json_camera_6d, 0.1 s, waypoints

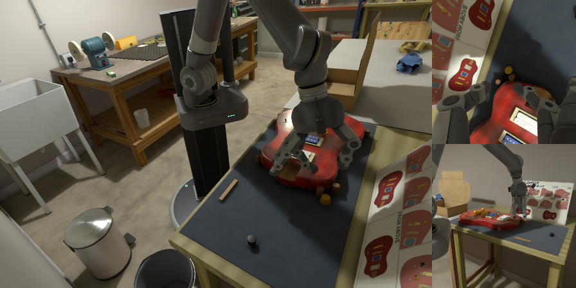R 275 50 599, 31 89 34, -90 15 41, 44, tips 0 -39 176, 30 124 157, 0 28 178, -30 125 157. Base. Camera 1386, -11 -81 -58
{"arm": {"position": [0.275, 0.050, 0.599], "rotation": [-0.311, 0.434, -0.846, -0.900, 0.153, 0.409], "gripper": 0.044, "thumb": [0.000, -0.039, 0.176], "index": [0.030, 0.124, 0.157], "middle": [0.000, 0.028, 0.178], "ring": [-0.030, 0.125, 0.157]}, "base": [0.000, 0.000, 0.000]}

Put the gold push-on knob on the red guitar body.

{"arm": {"position": [0.275, 0.082, 0.599], "rotation": [-0.312, 0.428, -0.848, -0.899, 0.156, 0.409], "gripper": 0.037, "thumb": [0.000, -0.036, 0.176], "index": [0.030, 0.122, 0.159], "middle": [0.000, 0.021, 0.176], "ring": [-0.030, 0.123, 0.159]}, "base": [0.000, 0.000, 0.001]}
